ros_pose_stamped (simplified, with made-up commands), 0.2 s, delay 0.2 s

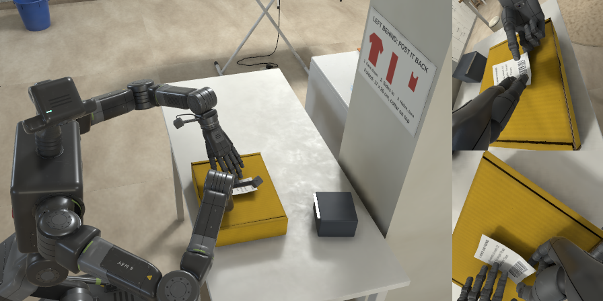R 513 -40 108, 16 92 -35, 2 -36 -93, 10, tips 15 31 124, 15 70 124, 6 43 72, -10 41 65, -22 40 57. L 512 96 82, -8 17 -98, -41 89 18, 29, tips 56 -104 75, 27 -143 96, 4 -153 102, -18 -145 98, -40 -123 86. Base. Camera 255 -1066 1187, 19 73 -66, 97 -25 0
right_pose: {position: {x: 0.5134, y: -0.0399, z: 0.1077}, orientation: {x: -0.820, y: 0.035, z: -0.072, w: 0.566}}
right_gripper: {position: 0.0104}
right_thumb: {thumb_x: 0.0149, thumb_y: 0.0310, thumb_z: 0.1243}
right_index: {index_x: 0.0145, index_y: 0.0703, index_z: 0.1236}
right_middle: {middle_x: 0.0064, middle_y: 0.0426, middle_z: 0.0717}
right_ring: {ring_x: -0.0098, ring_y: 0.0406, ring_z: 0.0648}
right_little: {little_x: -0.0219, little_y: 0.0397, little_z: 0.0575}
left_pose: {position: {x: 0.5123, y: 0.0962, z: 0.0818}, orientation: {x: 0.214, y: -0.973, z: -0.089, w: 0.019}}
left_gripper: {position: 0.0295}
left_thumb: {thumb_x: 0.0557, thumb_y: -0.1038, thumb_z: 0.0747}
left_index: {index_x: 0.0268, index_y: -0.1431, index_z: 0.0965}
left_middle: {middle_x: 0.0041, middle_y: -0.1534, middle_z: 0.1021}
left_ring: {ring_x: -0.0176, ring_y: -0.1446, ring_z: 0.0975}
left_little: {little_x: -0.0403, little_y: -0.1227, little_z: 0.0855}
base: {forward: 0.0000, left: 0.0000, turn_left: 0.000}

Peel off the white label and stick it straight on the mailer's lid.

right_pose: {position: {x: 0.5131, y: -0.0399, z: 0.1061}, orientation: {x: -0.820, y: 0.035, z: -0.070, w: 0.566}}
right_gripper: {position: 0.0086}
right_thumb: {thumb_x: 0.0148, thumb_y: 0.0311, thumb_z: 0.1243}
right_index: {index_x: 0.0145, index_y: 0.0653, index_z: 0.1256}
right_middle: {middle_x: 0.0064, middle_y: 0.0426, middle_z: 0.0735}
right_ring: {ring_x: -0.0098, ring_y: 0.0406, ring_z: 0.0655}
right_little: {little_x: -0.0217, little_y: 0.0398, little_z: 0.0589}
left_pose: {position: {x: 0.5123, y: 0.0981, z: 0.0785}, orientation: {x: 0.217, y: -0.971, z: -0.100, w: 0.024}}
left_gripper: {position: 0.0255}
left_thumb: {thumb_x: 0.0558, thumb_y: -0.1042, thumb_z: 0.0748}
left_index: {index_x: 0.0268, index_y: -0.1430, index_z: 0.0966}
left_middle: {middle_x: 0.0022, middle_y: -0.1457, middle_z: 0.1102}
left_ring: {ring_x: -0.0175, ring_y: -0.1444, ring_z: 0.0978}
left_little: {little_x: -0.0401, little_y: -0.1220, little_z: 0.0859}
base: {forward: -0.0002, left: 0.0000, turn_left: 0.000}
